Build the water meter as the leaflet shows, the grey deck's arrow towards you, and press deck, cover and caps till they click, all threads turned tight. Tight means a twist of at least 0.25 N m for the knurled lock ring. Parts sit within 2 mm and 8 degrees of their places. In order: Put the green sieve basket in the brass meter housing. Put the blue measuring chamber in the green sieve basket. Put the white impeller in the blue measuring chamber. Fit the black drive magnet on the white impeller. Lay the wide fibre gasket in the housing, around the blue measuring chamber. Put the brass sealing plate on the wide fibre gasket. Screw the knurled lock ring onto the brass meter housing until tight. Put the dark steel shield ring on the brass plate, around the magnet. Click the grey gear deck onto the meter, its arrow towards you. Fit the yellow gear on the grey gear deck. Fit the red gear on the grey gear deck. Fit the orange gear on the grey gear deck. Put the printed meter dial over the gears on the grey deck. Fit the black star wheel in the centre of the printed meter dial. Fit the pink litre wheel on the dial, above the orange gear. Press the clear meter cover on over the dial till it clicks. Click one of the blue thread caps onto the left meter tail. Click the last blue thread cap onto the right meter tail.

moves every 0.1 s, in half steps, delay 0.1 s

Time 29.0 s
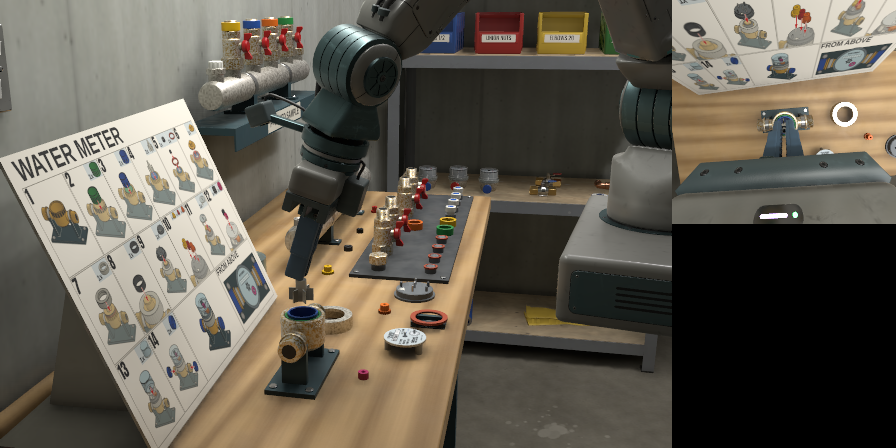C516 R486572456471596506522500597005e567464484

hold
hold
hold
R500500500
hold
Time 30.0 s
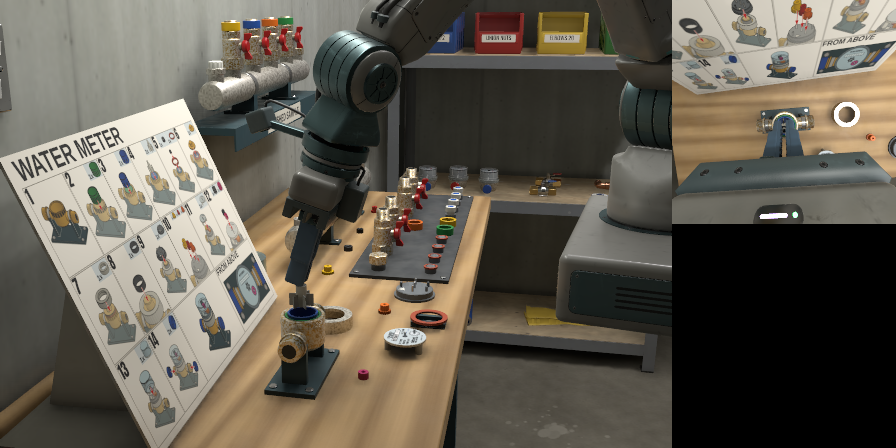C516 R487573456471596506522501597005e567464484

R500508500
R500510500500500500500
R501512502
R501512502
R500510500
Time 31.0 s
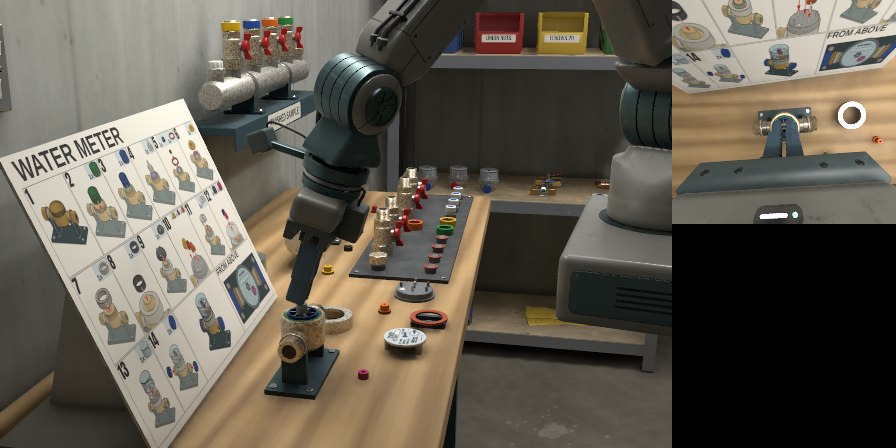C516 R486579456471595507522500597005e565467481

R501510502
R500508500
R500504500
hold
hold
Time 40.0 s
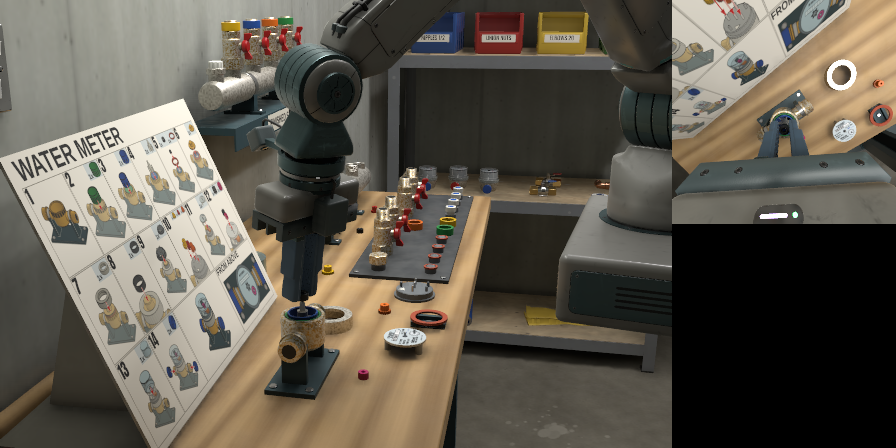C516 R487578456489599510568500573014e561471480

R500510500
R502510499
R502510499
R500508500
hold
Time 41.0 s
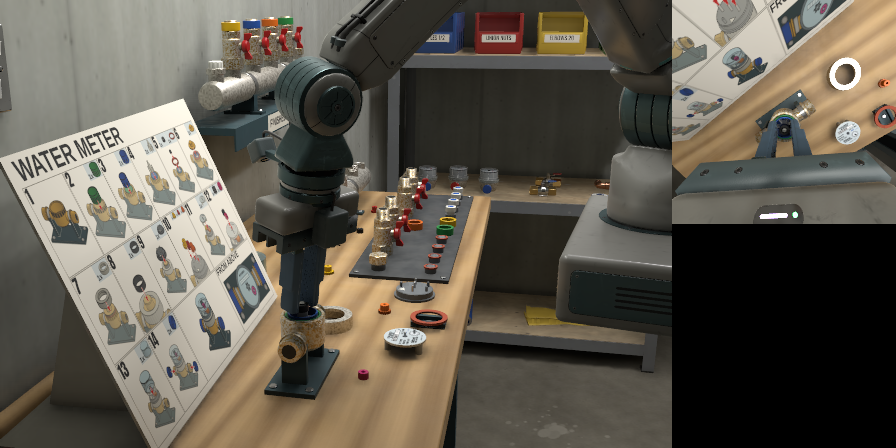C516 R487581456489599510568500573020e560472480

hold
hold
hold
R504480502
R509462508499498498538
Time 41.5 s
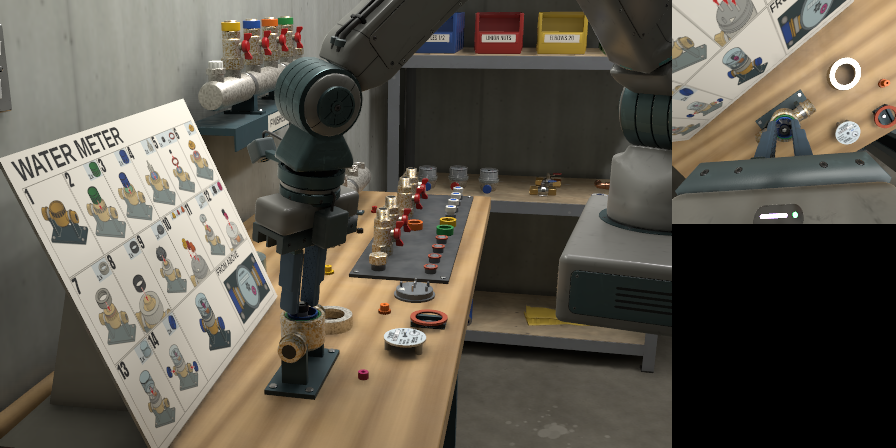C516 R488578456489599510568500573020e560471480

R532460528498494497500
R557470550497490495500
R578488568494488494500
R589504578494486494500
R591514582493484492500
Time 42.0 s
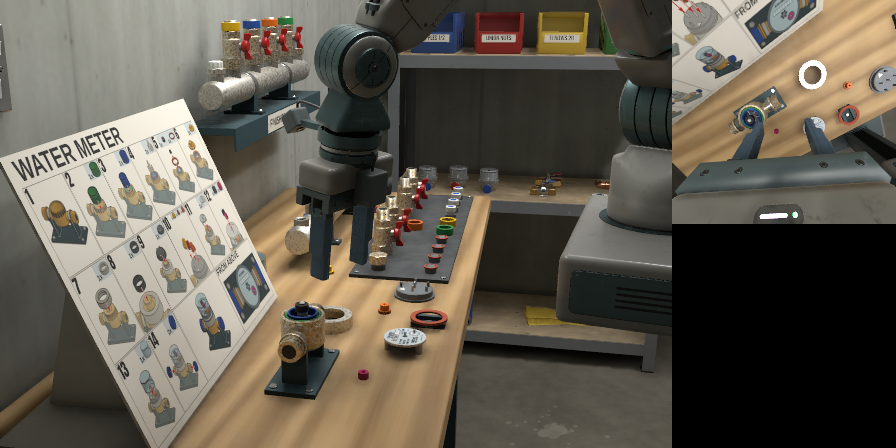C516 R503574470492600506561500579058e569458492

R592518579494482490500
R588530576495484491500
R581544569495484491500
R560560551496488493500
R537566532497492495500
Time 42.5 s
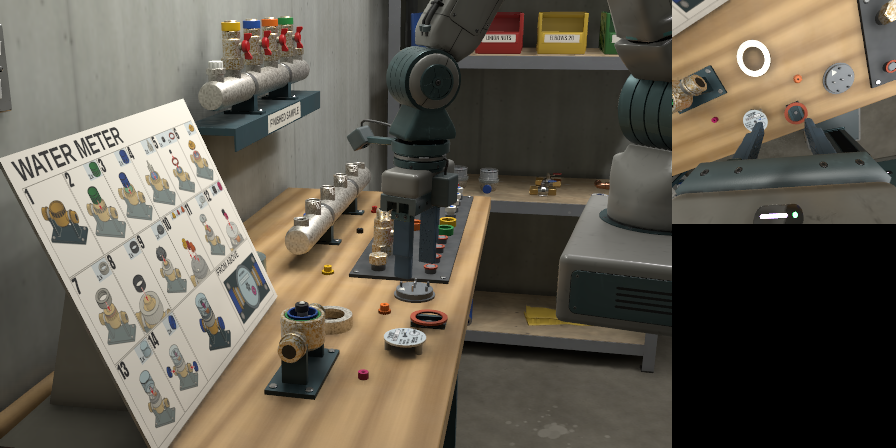C516 R524584489499600500549501587058e572453504

R518554515500494496500
R506532506
R500516500
hold
R500502500
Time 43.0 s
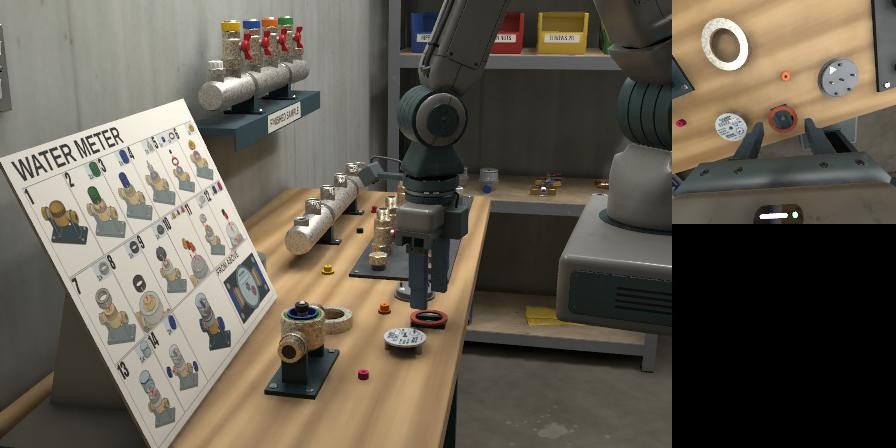C516 R527592490501600499547500588058e566456503

hold
hold
hold
hold
R499508498
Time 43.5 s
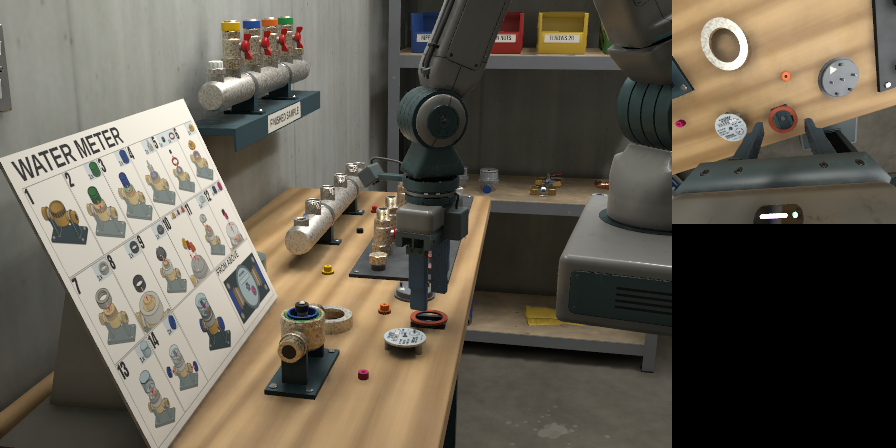C516 R527592490501600499547500588058e566456503

R499516498
R499522498
R500522500501500502500
R500518500
R500514500
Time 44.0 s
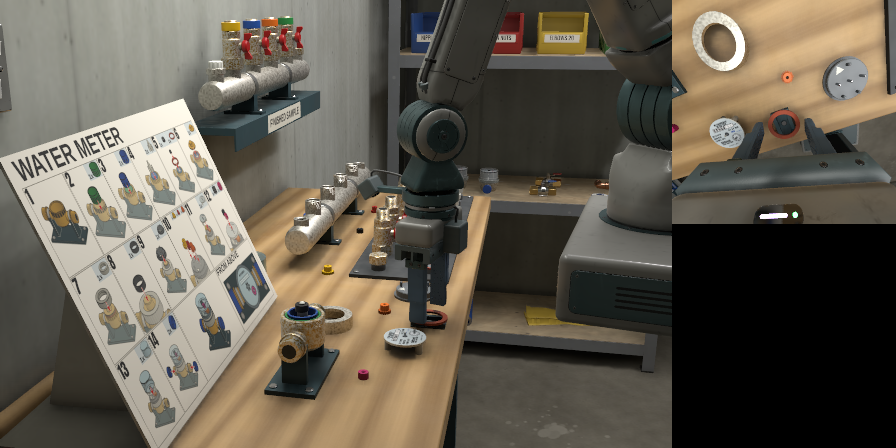C516 R527598490500600500547500588058e562459501

hold
hold
R502500499500500500483
hold
R500500500
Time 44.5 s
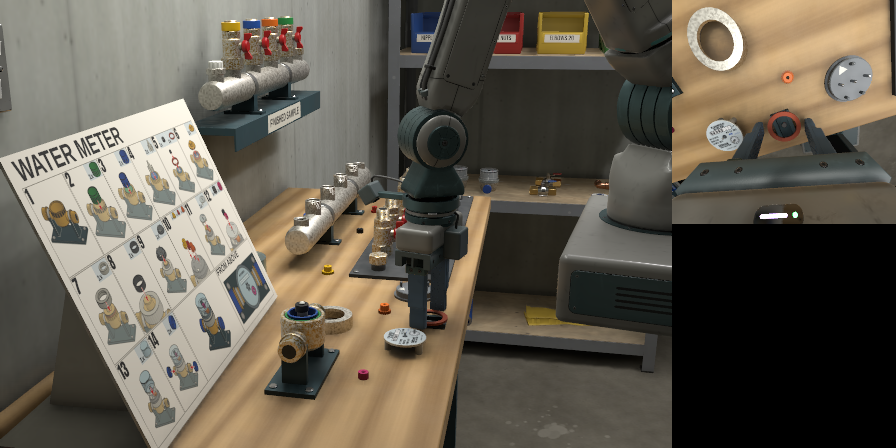C516 R527599490500600500547500588058e562460501

hold
hold
hold
hold
hold
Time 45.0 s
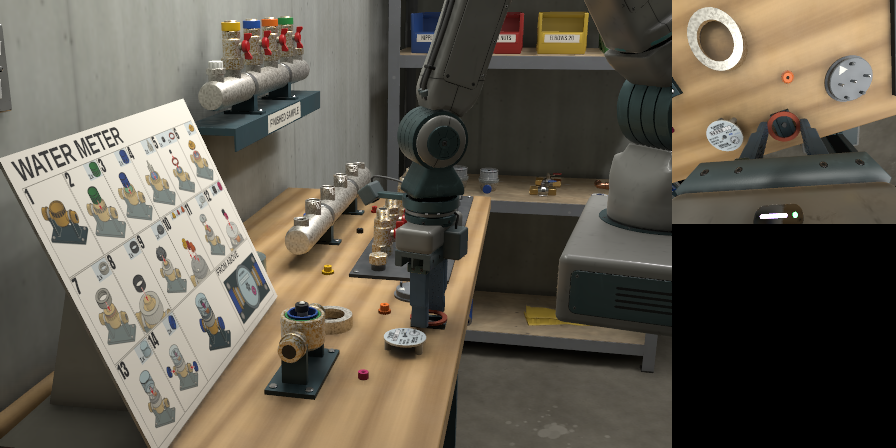C516 R527599490500600500547500588046e562460501

R500480500
R496456498
R485426486
R467410471
R444420451
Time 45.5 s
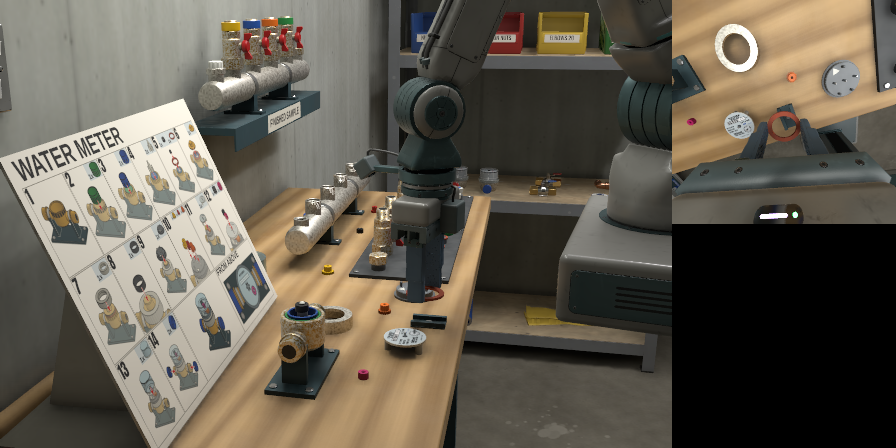C516 R523584487500600500547500588046e571454503

R425442435
R414464423
R410476420
R410482420
R411486422
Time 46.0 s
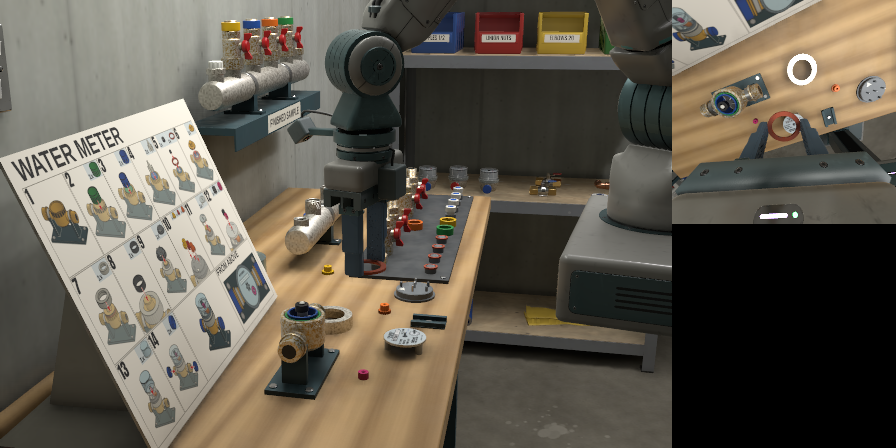C516 R499573465500600500547499588046e564460495

R423504431
R440520447
R465526472e473536474
R487522489
R499514498
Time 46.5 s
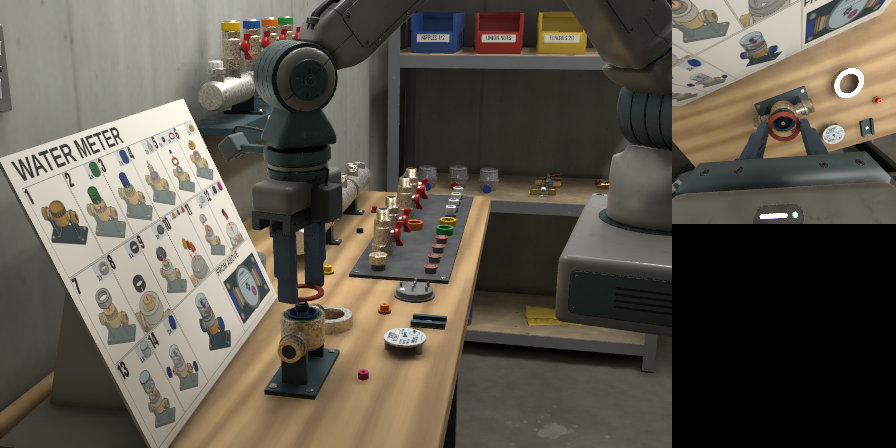C516 R488578456500600500547500588046e555471487

R500508500
hold
hold
hold
hold
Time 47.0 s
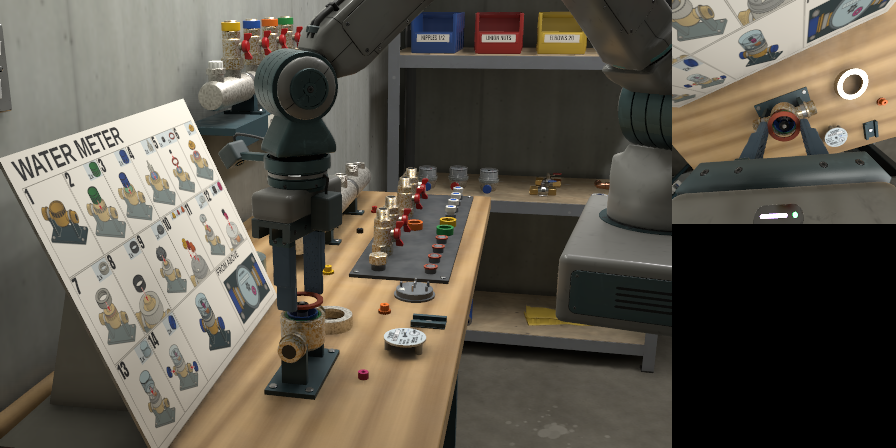C516 R488579456500600500547500588046e554472487

hold
hold
hold
R500502500
R502504499
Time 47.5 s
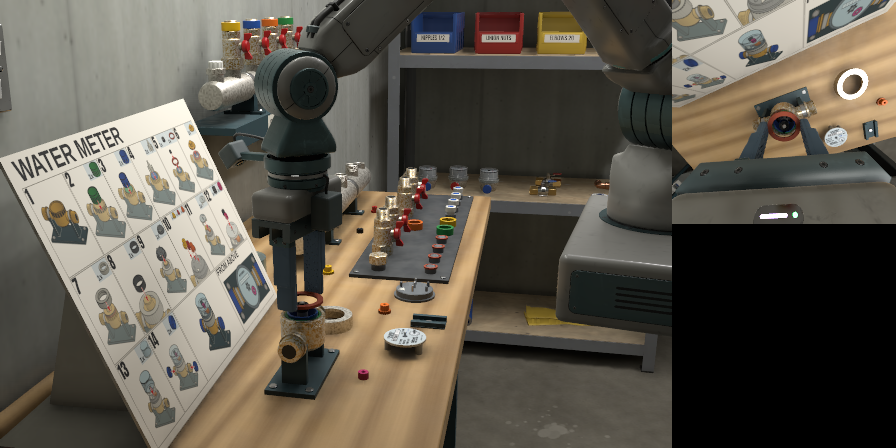C516 R488579456500600500547500588046e554472487

R502506499
R503508501
R501510502
R500510500
R500508500
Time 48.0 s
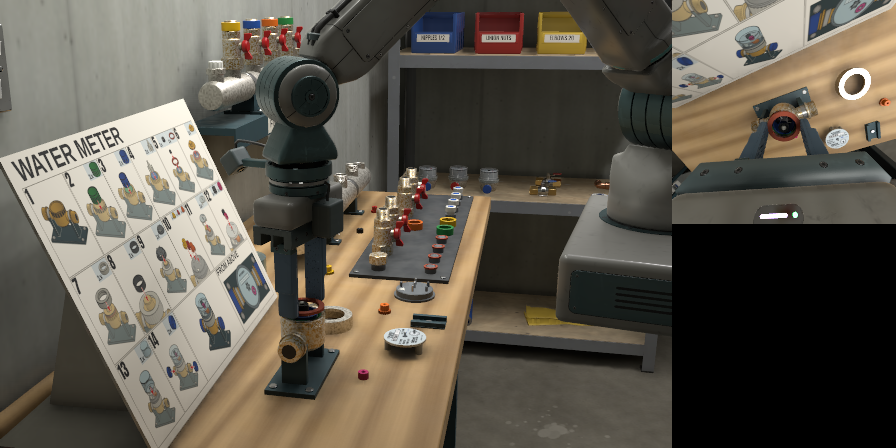C516 R488581455500600500547500588046e554473486

R500506500
R500508500
R500510500
R500512500
R500508500
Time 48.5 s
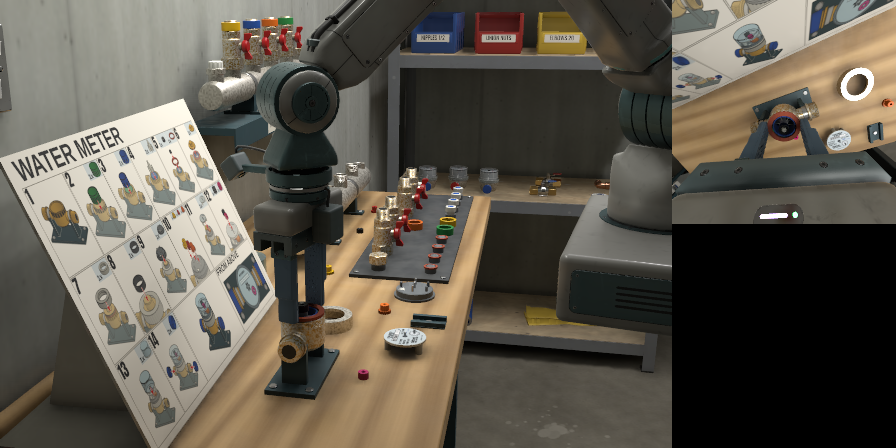C516 R488582455500600500547500588046e553473486

R500502500
hold
hold
R500500500500500500510
R500500500500500500507
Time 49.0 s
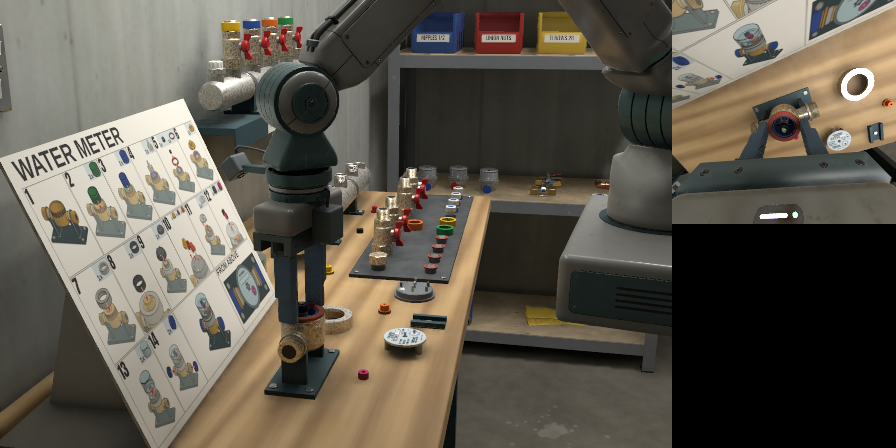C516 R488582455500600500547500588056e553473486

hold
R501500502
hold
hold
R499484514
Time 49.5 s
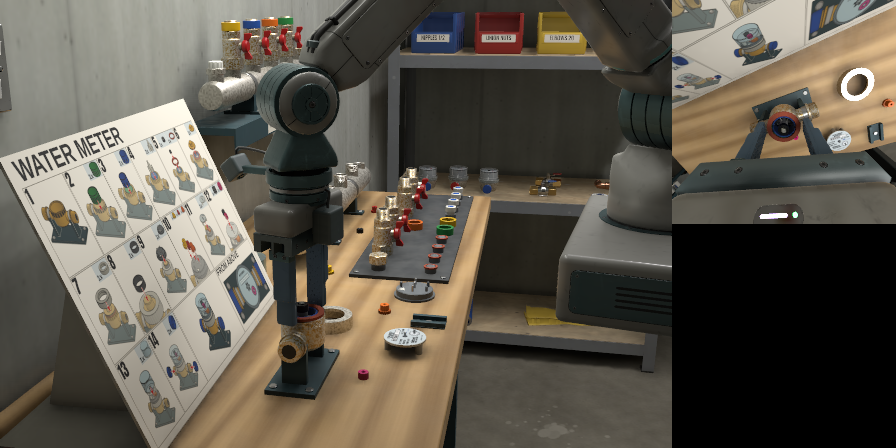C516 R488582455500600500547500588053e553473486

R498468536500500500480
R500458572
R503460602
R510468621501500502500
R516478627
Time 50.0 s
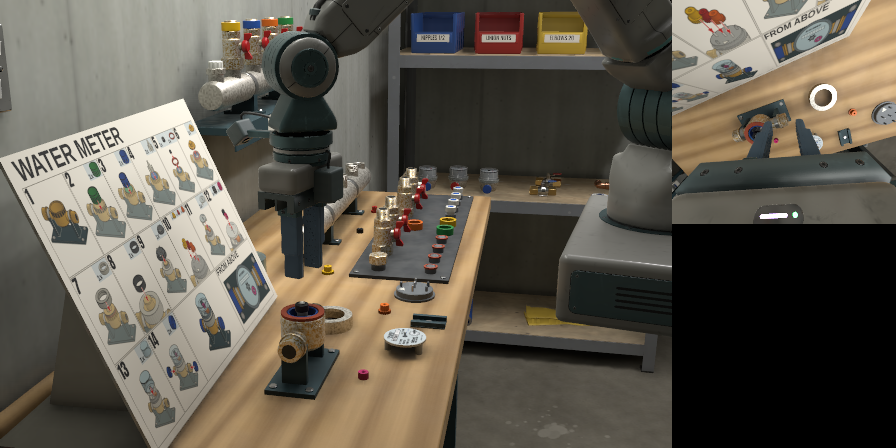C516 R489573480499600500547500588033e558464498

R519484625501500502500
R517486626501500502500
R518486628502500503500
R520486627
R520486627503500501500
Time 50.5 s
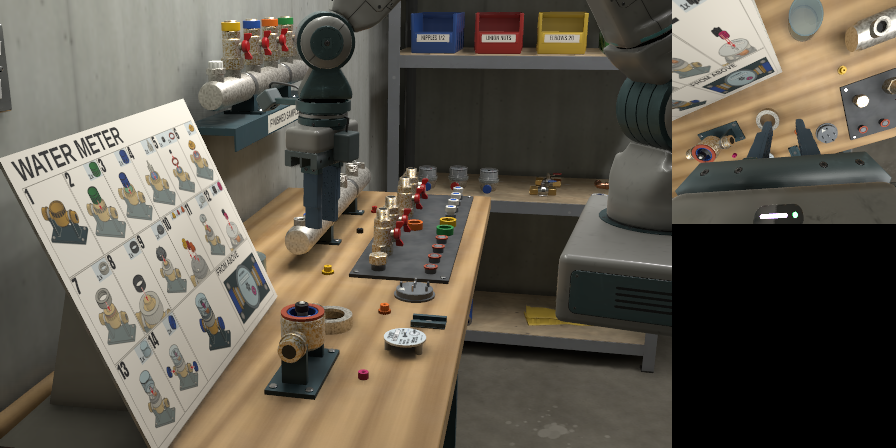C516 R494569510496600501547501588033e564455514

R517486626504500502500
R517486626502500503500
R518486628502500503500
R516488627
R513492626501500502500
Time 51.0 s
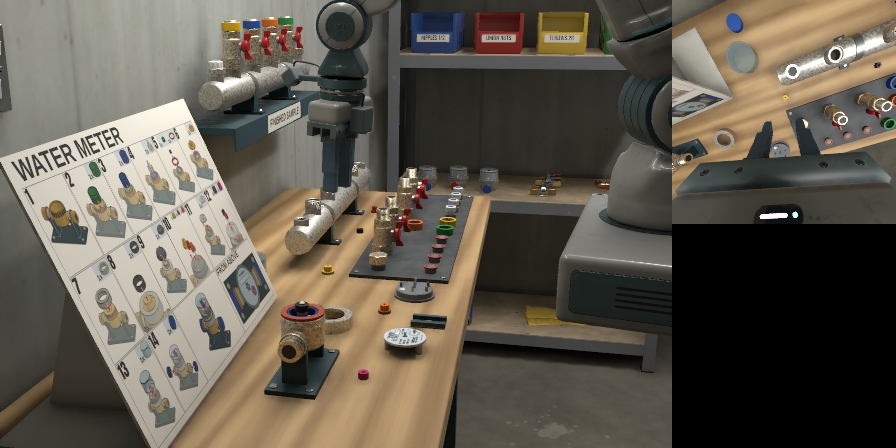C516 R498566545494600503547500588033e568452527

R508498627502500503500
R505502629
R501506629502500503500
R499508630502500503500e475520549
R499508630504500502500e474524552
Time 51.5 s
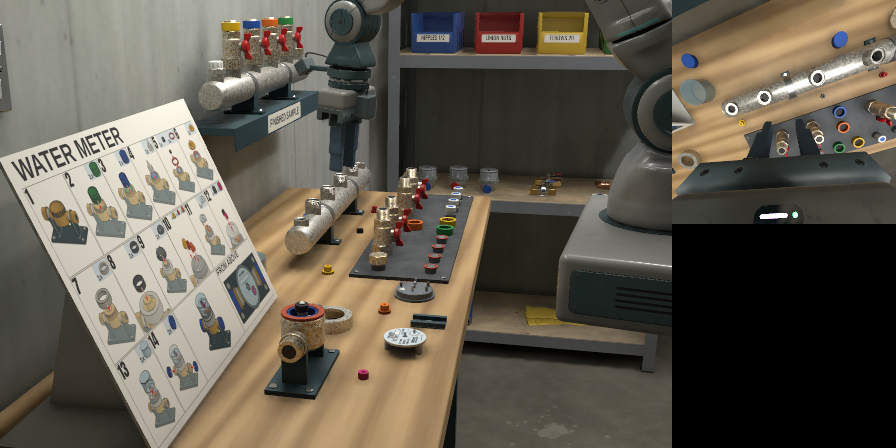C516 R499566579491600504547501588033e565455541

R497508627504500502500e477528560
R498510628502500503500e478534566
R496510629502500503500
R498510628502500503500
R497510627
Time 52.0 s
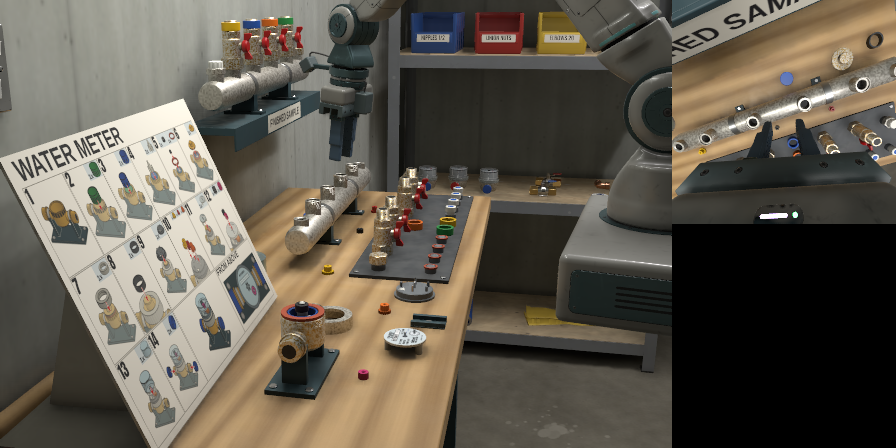C516 R498569614489599505546500589033e559464558

R498510628502500503500
R495516628
R489534617
R482558601501500502500
R475576565
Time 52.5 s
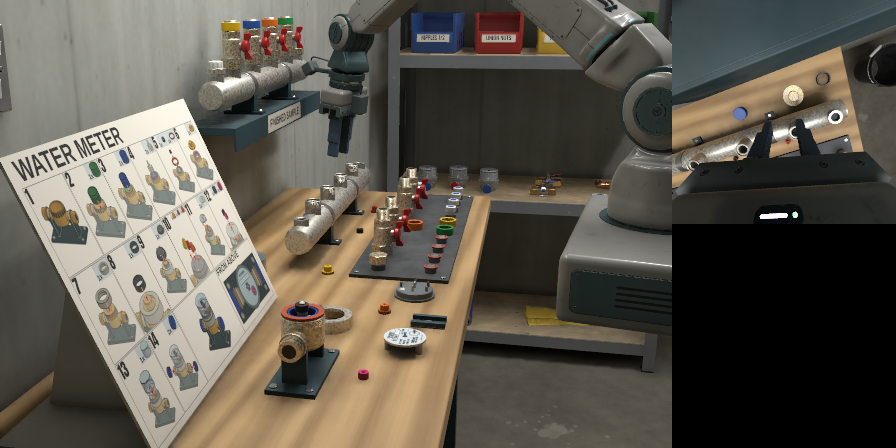C516 R496579648487599506546501589033e554483579

R474580531
R479560508
R488536500
R495518499
R497510499
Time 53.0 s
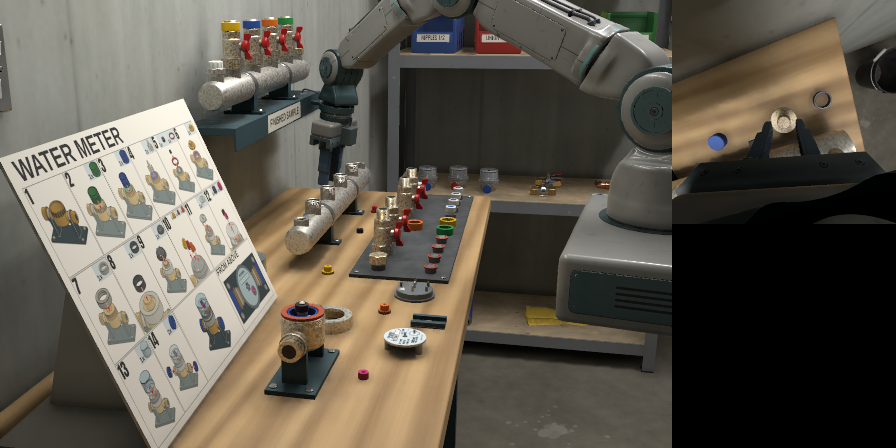C516 R492590650487599506547501589033e550495584

hold
hold
hold
hold
hold
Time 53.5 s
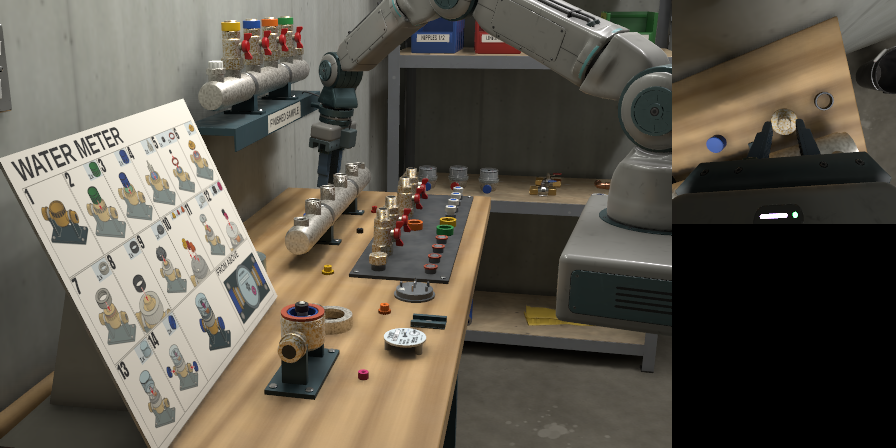C516 R492591650487599506547500589033e550495584

R502508499
R502516499503500501500
R502524499
R499526498
R499524498500502500500
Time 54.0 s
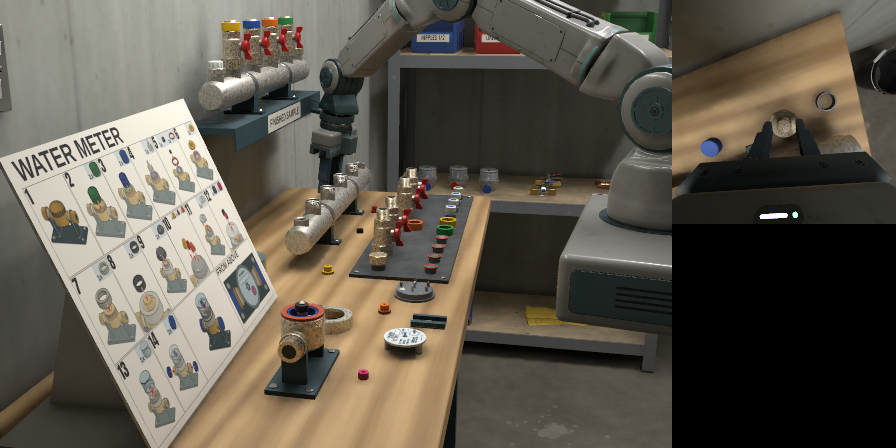C516 R492595650487599508547500589033e549496585

R500518500
hold
hold
R498500501500500500484
hold
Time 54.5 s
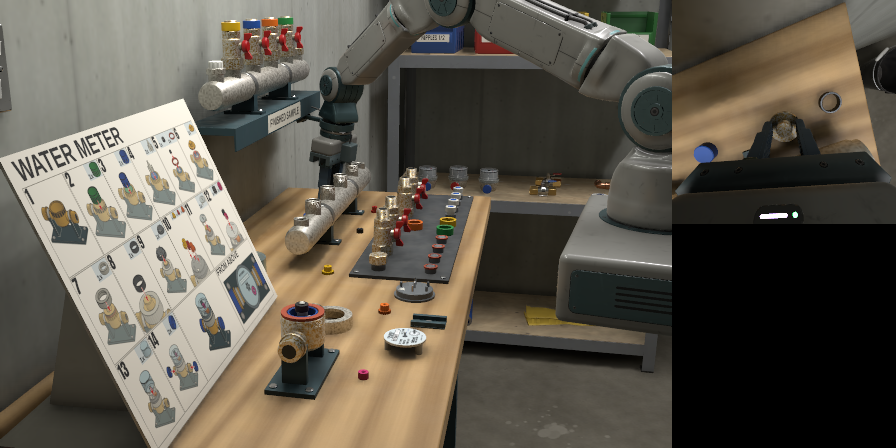C516 R492598650487599508547500588022e548498585

R500500500
hold
hold
hold
R500482500
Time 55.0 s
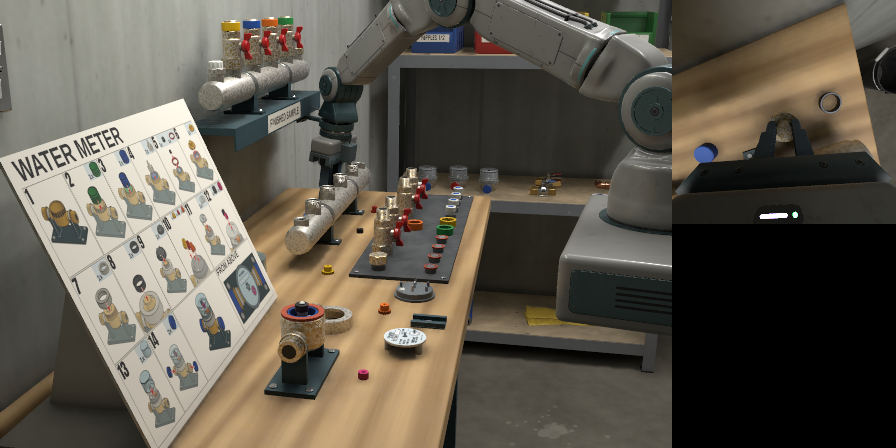C516 R492598650487599508547500588022e548498585

R498462501502500503500
R495446503508500514500
R491440505511500524500
R491440505515500530500
R494442501517500534500
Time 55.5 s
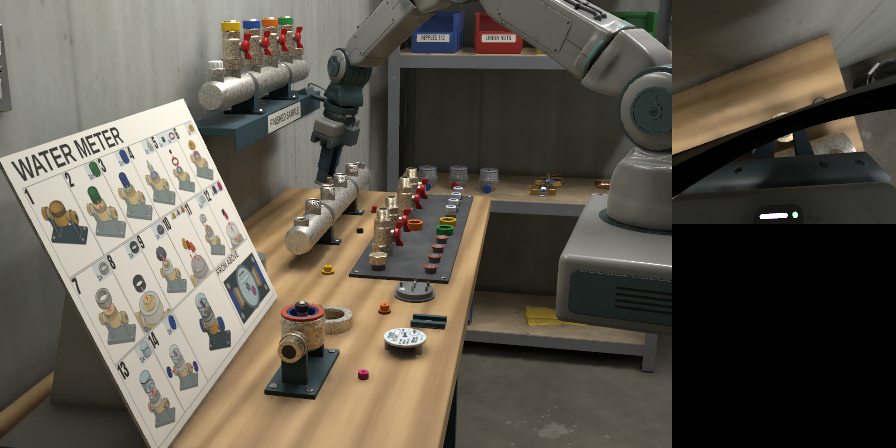C516 R490583651469593517547500588022e555485583

R501446486516500532500
R506448471515500530500
R507456457512500521500
R505462444506500510500
R500470424497498495500
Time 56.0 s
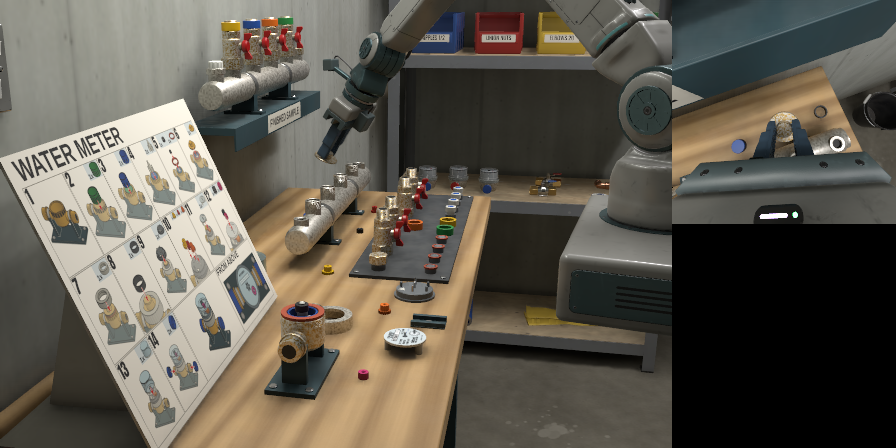C516 R491571640452584526547500588022e570469578

R502476404489500481500
R503486385483500471500
R502494376482500464500
R501500374485500470500
R501502373491500480500
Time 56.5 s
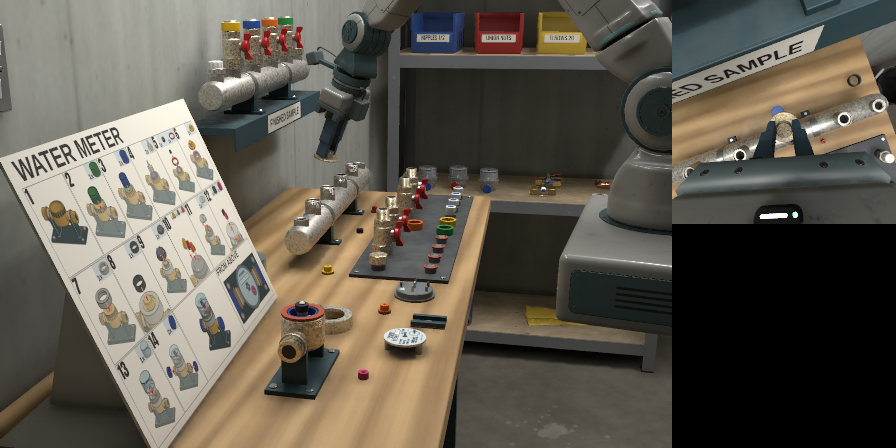C516 R492569609474596514547500588022e561462556

R501504373
R497502375
R495502376
R494502377e505484425
R494502377
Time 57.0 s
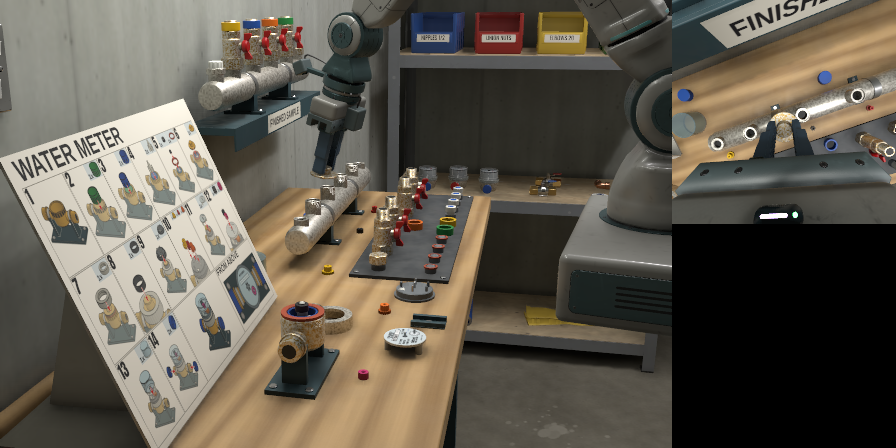C516 R490570575476596513547500588022e563456537

R494502374
R495502376499500498500
R495502376498500497500
R495502376498500497500
R497502375497500495500
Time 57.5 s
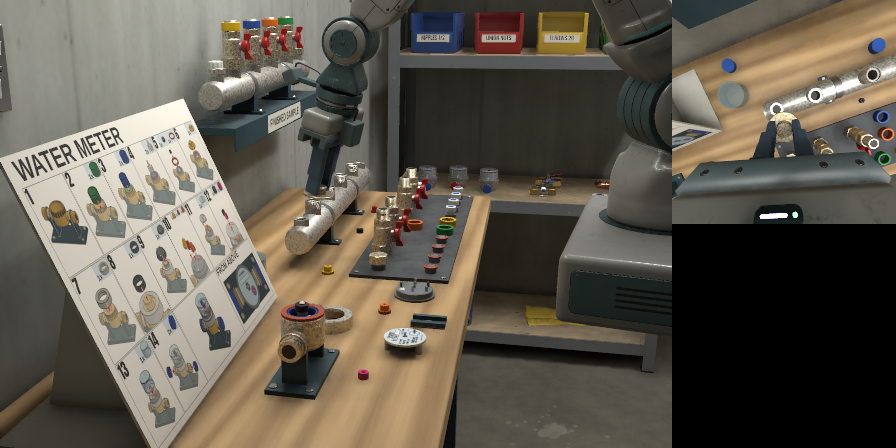C516 R489570545478597512547500588022e565454519

R498502376497500495500
R495504376497500495500
R495504376497500495500
R495502376497502495500
R495502376497502495500
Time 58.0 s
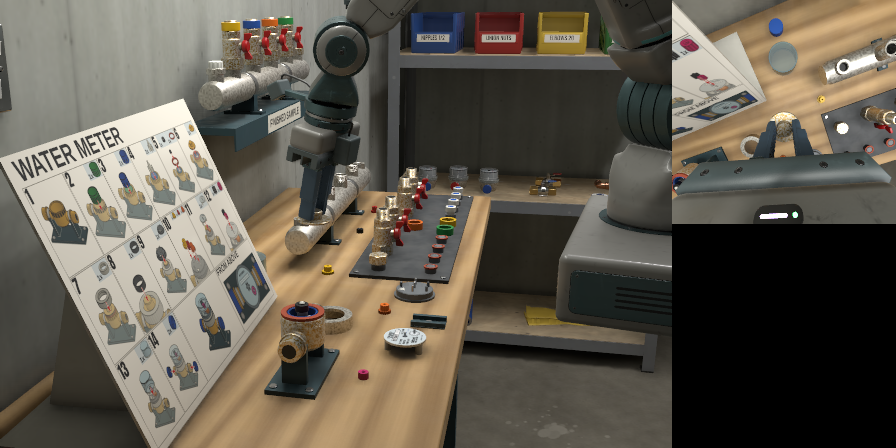C516 R488571511483598510548499588022e565456504

R495502376495502496500
R495504376495502496500
R497504375
R497506375498500497500
R497508379499498498500e498534437
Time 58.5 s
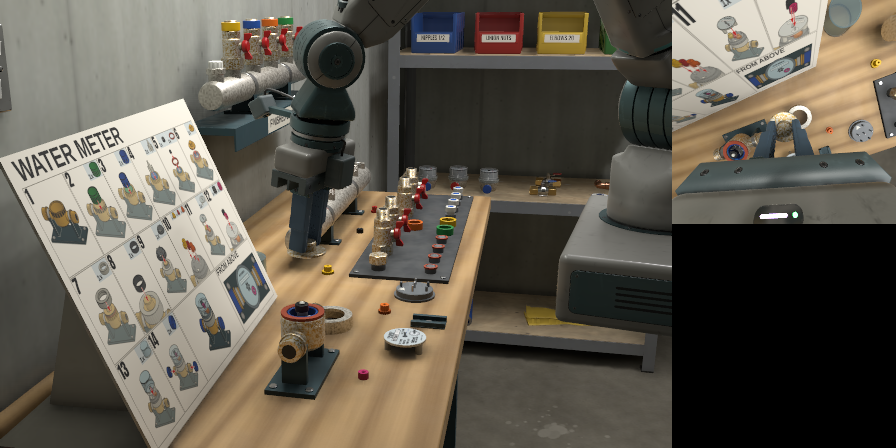C516 R487573474487599508549499587022e565463489

R495510392
R498510409500496500500
R500510440
R500508468
R498504485498500501500
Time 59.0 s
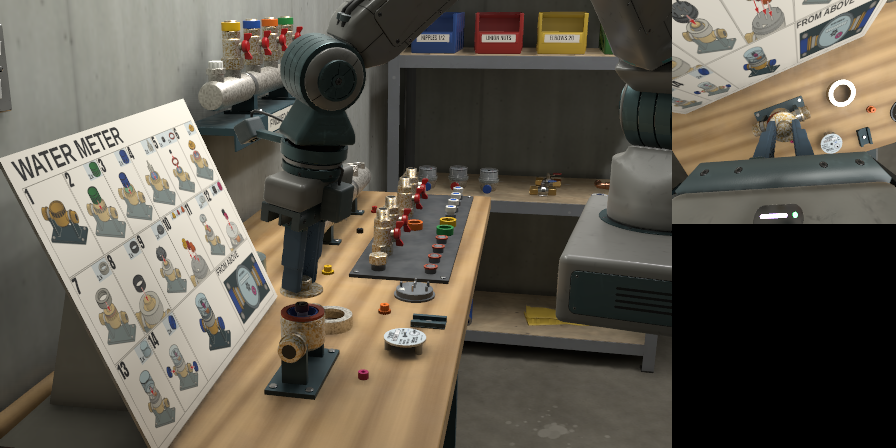C516 R487575456487599508547499588022e564469478

R500504493
hold
R500500500
hold
hold
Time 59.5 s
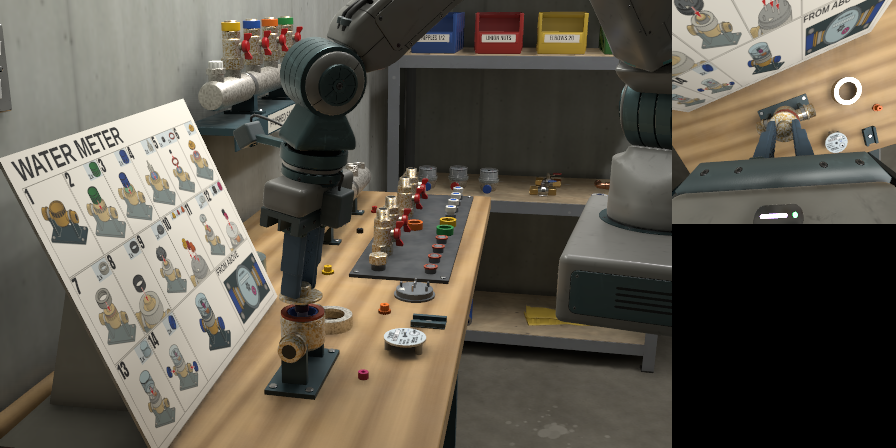C516 R487576455487599507547500588022e564470478

hold
hold
hold
R501500502
R502504503
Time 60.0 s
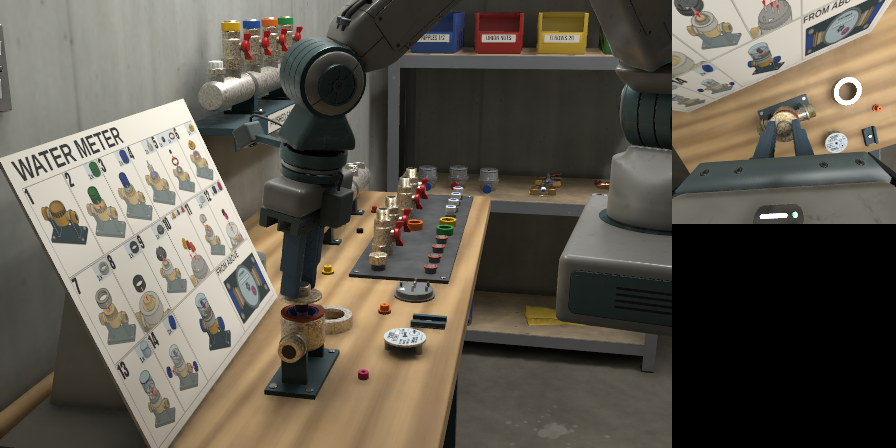C516 R487576456487599507547500588022e564470478

R504506502
R503508501
R501510502
R501512502
R500510500
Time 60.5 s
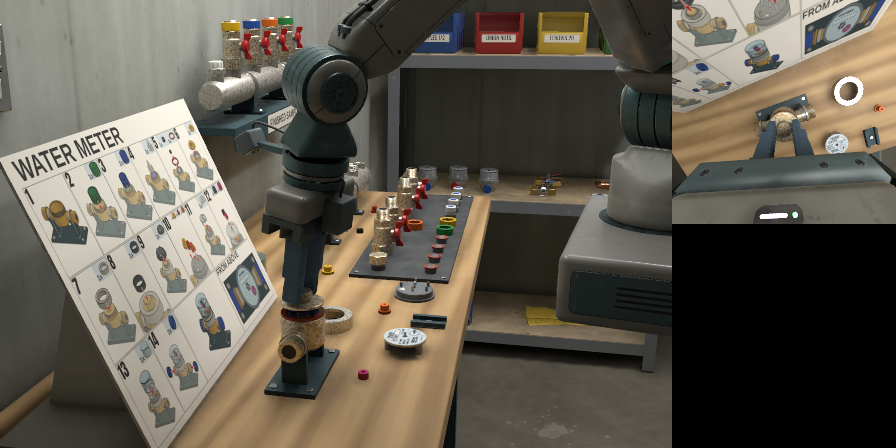C516 R487578456487599507547500588022e563471478

R500510500
R500510500
R500510500
hold
R500502500
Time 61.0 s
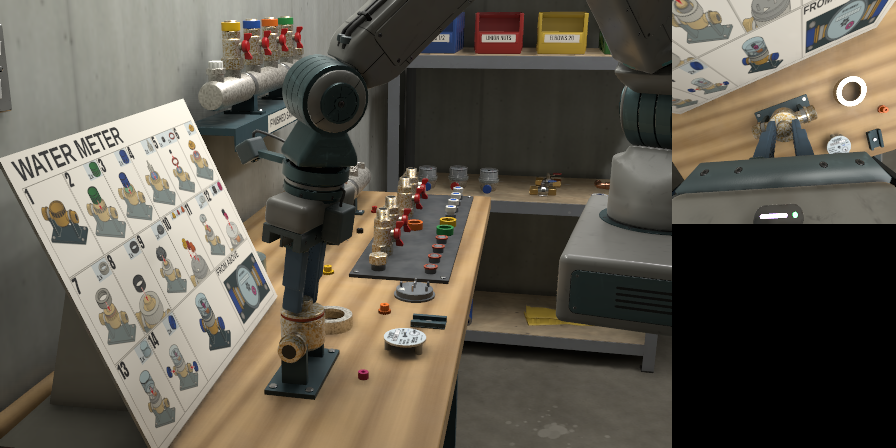C516 R487580456487599507547500588022e563472477

R500500500
hold
hold
R500500500500500500510
R500500500500500500506
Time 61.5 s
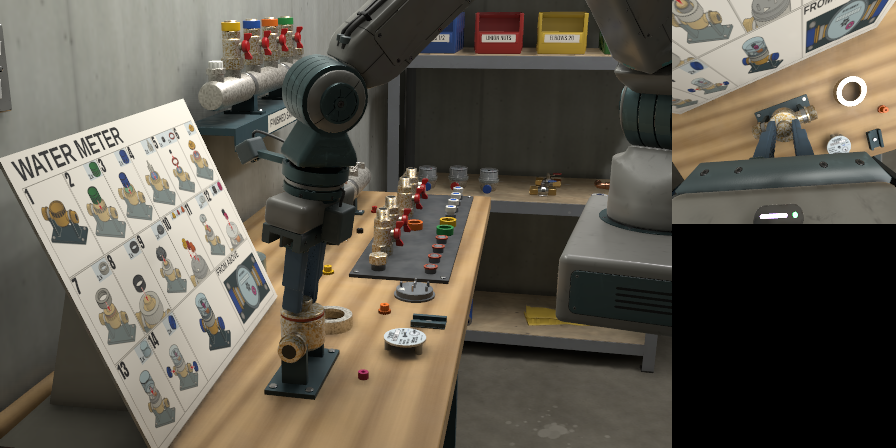C516 R487580456487599507547500588033e563472477

hold
hold
hold
hold
R502484503500498500500
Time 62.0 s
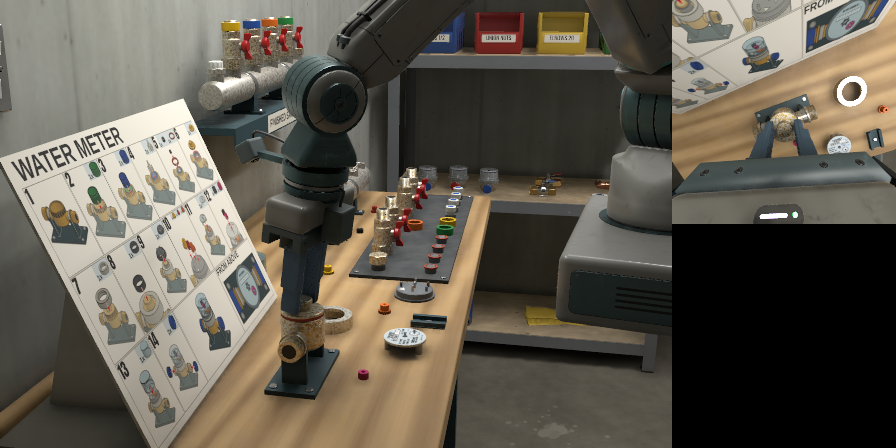C516 R487580456487599507547500588028e563472477

R503468510499492498500
R508468534498476497500
R513480562497458495540
R516490576498444492500
R517494578499436491500
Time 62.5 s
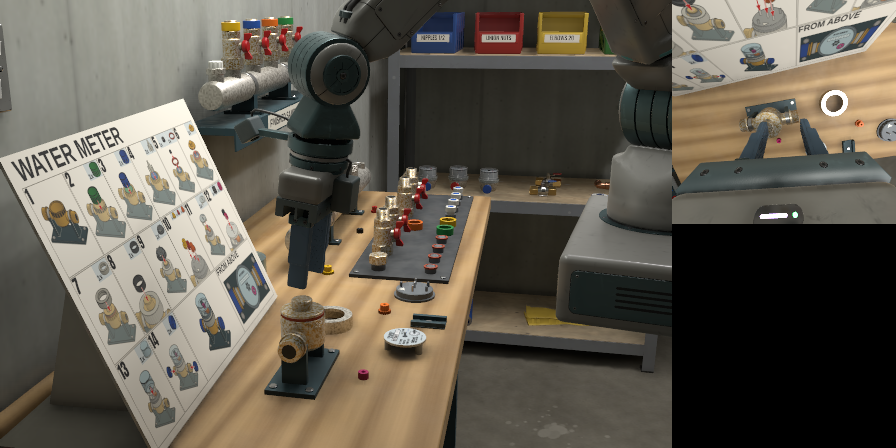C516 R490574469489599502514500599068e563464489

R518502575499432491500
R518512575499432491500
R517528569501432490500
R514544561504432491500
R512558544505440493500
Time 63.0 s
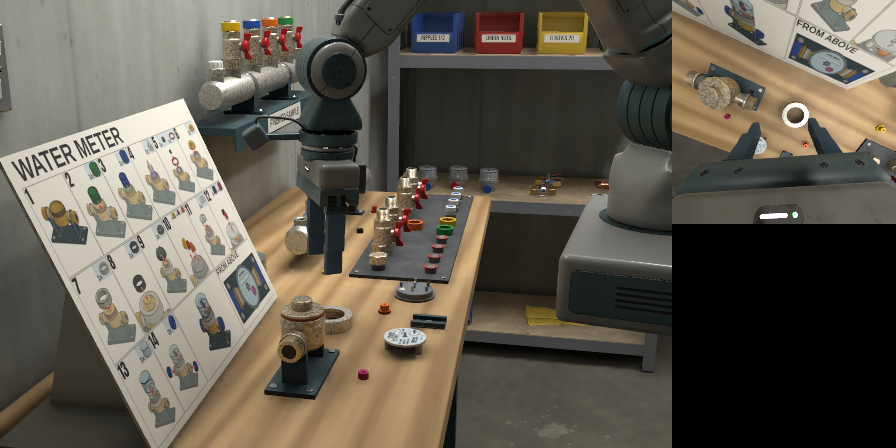C516 R494580486497600499459500591068e558461505

R509562527503452494500
R504550511502470496500
R500532504501484497500
R500514500500494500500
R500506500
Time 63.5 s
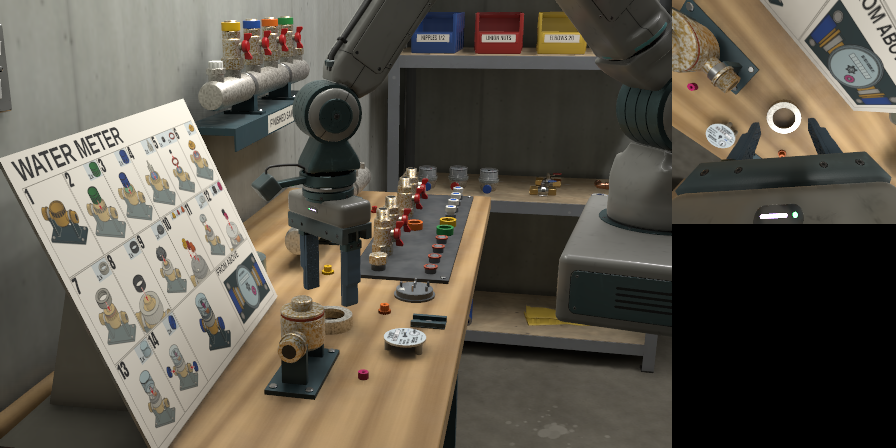C516 R495591490500600500437500577068e551466507

R500502500
R500502500500500500500
hold
hold
R500498500
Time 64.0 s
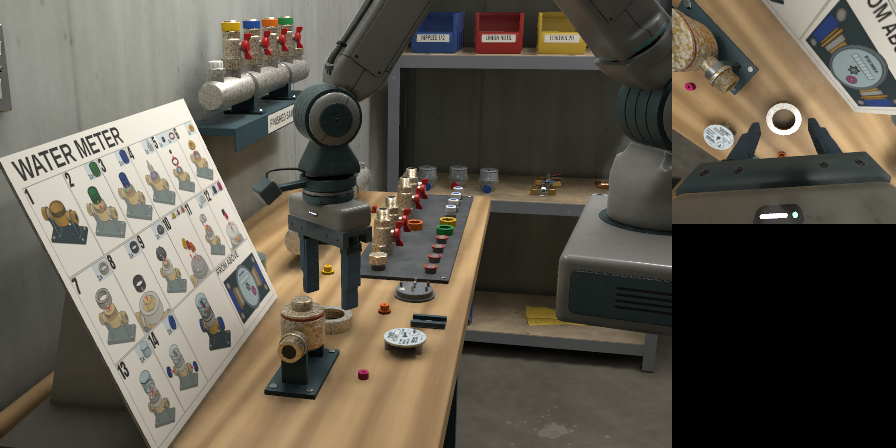C516 R495591489500600500436500577068e550467507

hold
hold
hold
R500510500
R500520500
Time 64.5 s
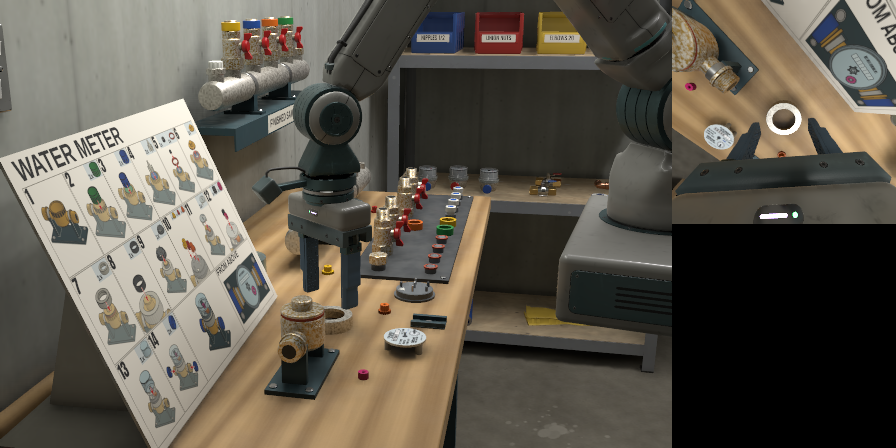C516 R495592490500600500437500577068e550467507

R500528500
R500530500
R500526500
R500518500
hold
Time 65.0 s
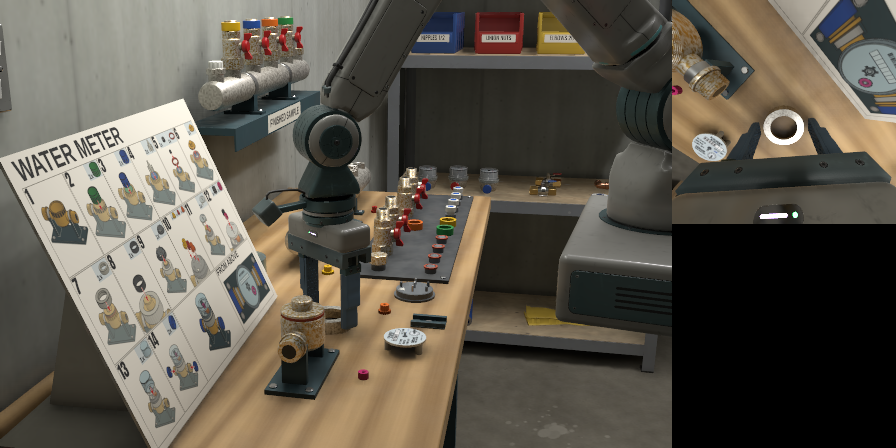C516 R495599489500600500437500577068e547471506

R501502502
R500500500500498500484
R500500500
R500500500500500500500
hold
